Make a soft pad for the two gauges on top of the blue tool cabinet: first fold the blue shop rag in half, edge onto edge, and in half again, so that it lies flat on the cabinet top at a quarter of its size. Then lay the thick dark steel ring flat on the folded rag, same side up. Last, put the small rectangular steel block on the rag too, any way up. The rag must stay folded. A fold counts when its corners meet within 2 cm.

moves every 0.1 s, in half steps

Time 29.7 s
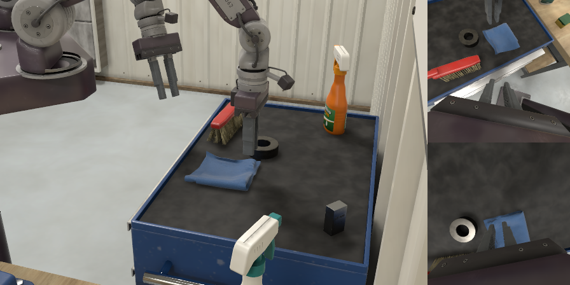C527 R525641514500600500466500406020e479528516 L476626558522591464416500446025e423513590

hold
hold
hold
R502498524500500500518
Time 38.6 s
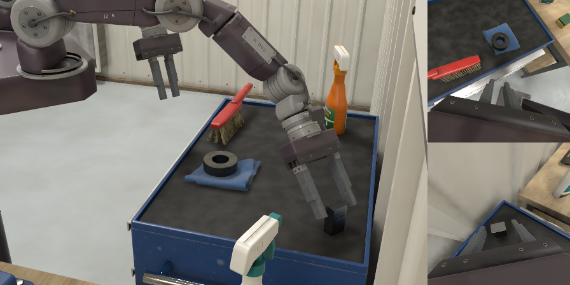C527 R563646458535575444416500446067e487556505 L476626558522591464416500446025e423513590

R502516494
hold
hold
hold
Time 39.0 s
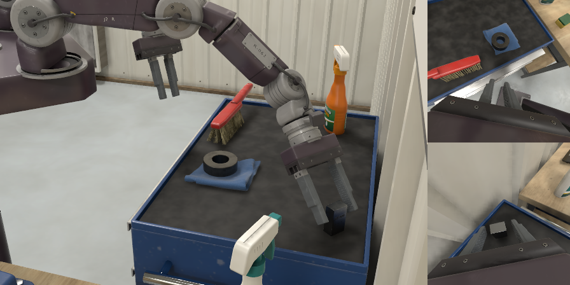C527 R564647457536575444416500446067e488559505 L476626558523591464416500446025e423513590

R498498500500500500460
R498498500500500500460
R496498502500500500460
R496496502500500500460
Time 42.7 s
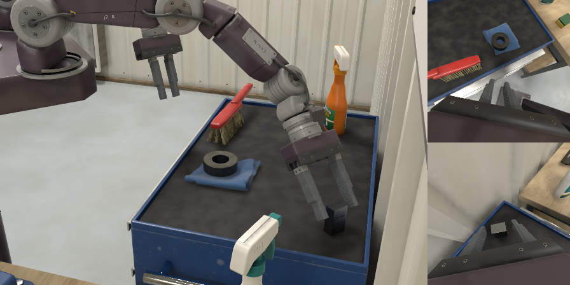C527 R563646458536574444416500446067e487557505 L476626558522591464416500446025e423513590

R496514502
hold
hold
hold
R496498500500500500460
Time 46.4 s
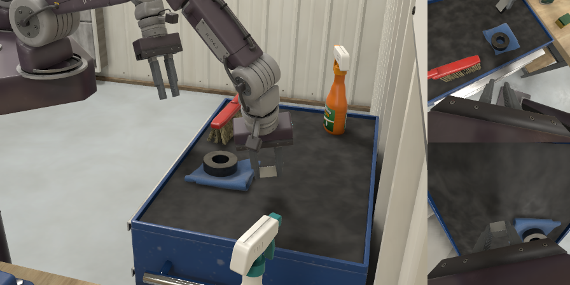C527 R531641489516592537401515506035e476538487 L476626558522591464416500446025e423513590

R464494535536516503500
R464496535536516503500
R466496532534514506500
R468496530534514506500
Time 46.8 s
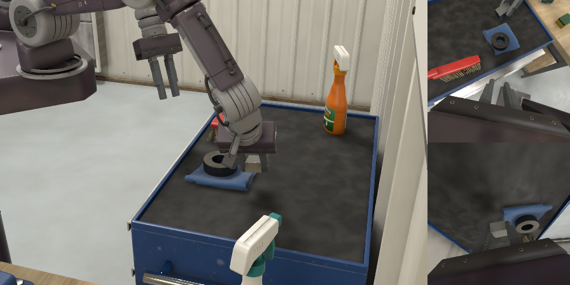C527 R525641496518580557402508520035e474540481 L476626558522591464416500446025e423513590

R472502526534514504500
R476510522530512504500
R480524516520508502500
R484538512
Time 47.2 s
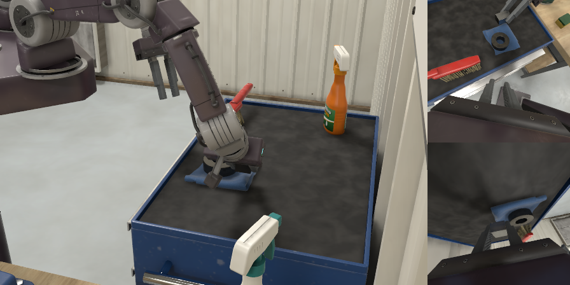C527 R521644501522567571405500530035e473548476 L476626558522591464416500446025e423513590

R488540508
R494534504
R496520500
R498512500500500500514
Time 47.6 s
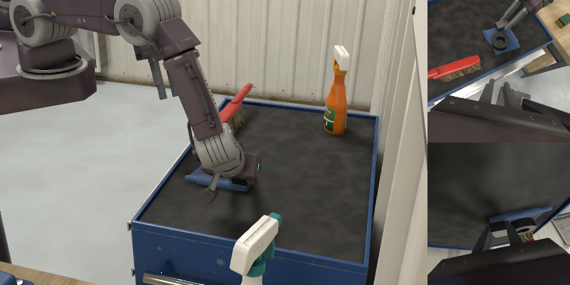C527 R520652502522567571405500530035e474554475 L476626558522591464416500446025e423513590

R496504500
hold
hold
hold
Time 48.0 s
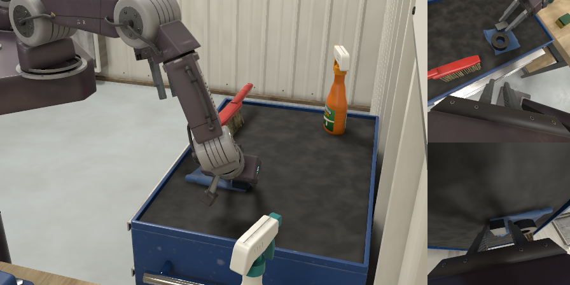C527 R519653502522567571405500530049e474555475 L476626558522591464416500446025e423513590

hold
hold
R498496500
R494480492
R492460484
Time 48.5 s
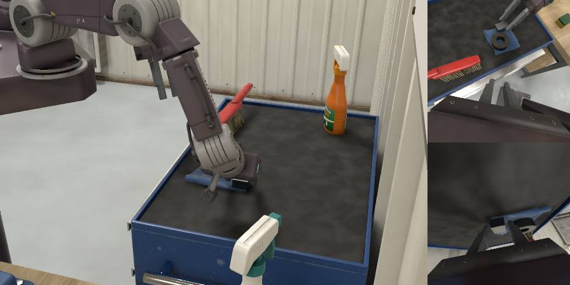C527 R519650500522567571405500530049e474554475 L476626558522591464416500446025e423513590

R488444476
R484432474
R478418482
R472410490
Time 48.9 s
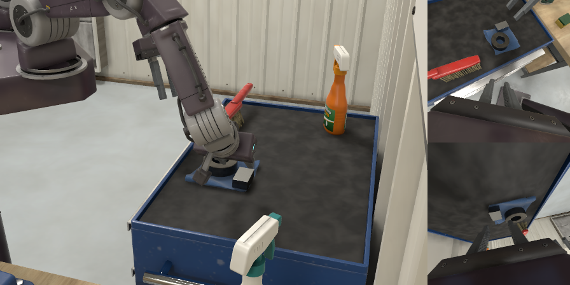C527 R516635496523567571405500530049e470542474 L476626558522591464416500446025e423513590

R464404503
R460404509
R464414513
R472432510
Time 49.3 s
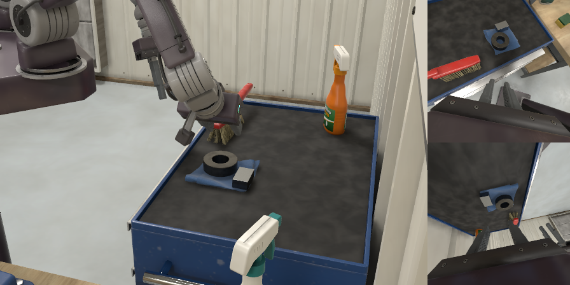C527 R509616497523567570405500530049e462525477 L476626558522591464416500446025e423513590

R484462506
R494486502
hold
hold
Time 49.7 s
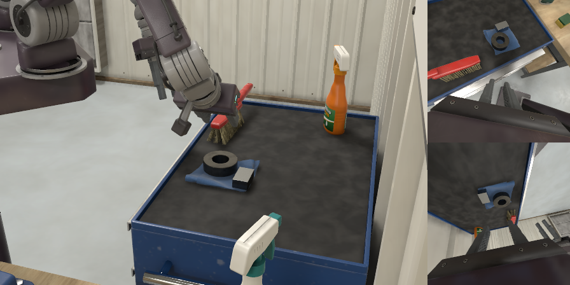C527 R508613497522567571405500530049e460521478 L476626558522591464416500446025e423513590

hold
hold
hold
hold
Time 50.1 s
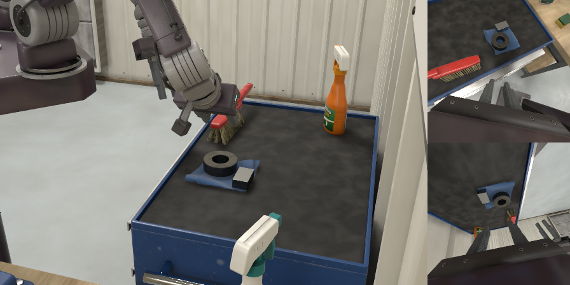C527 R508613497522567571405500530049e460521478 L476626558522591464416500446025e423513590

R498498502
hold
hold
hold
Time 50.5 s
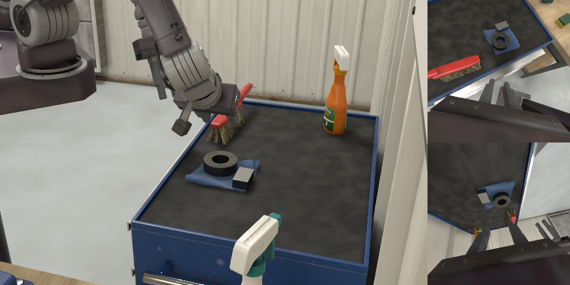C527 R508613497522567571405500530049e460521478 L476626558522591464416500446025e423513590

hold
hold
hold
hold
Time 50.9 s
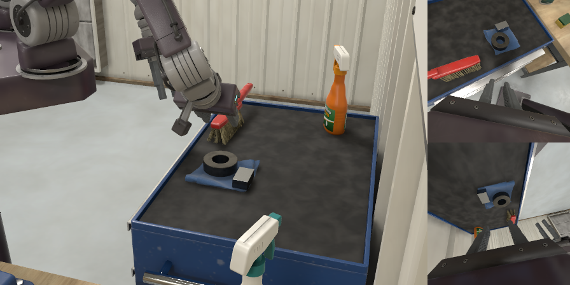C527 R508613497522567571405500530049e460521478 L476626558522591464416500446025e423513590

done
